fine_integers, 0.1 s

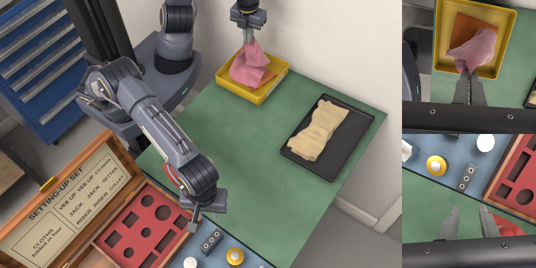R 609 -322 182, 0 0 -100, -87 -50 0, 30. L 346 249 222, 0 0 -100, 100 9 0, 3. Camera 889 -548 1091, -41 38 -83, 78 62 -10
60899,-32175,18219,27189,-15679,9,2985,34583,24876,22192,-21207,-23143,-62,263

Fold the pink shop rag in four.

60900,-32184,18217,27194,-15681,3,2985,35063,24516,22758,-21257,-23093,-57,289
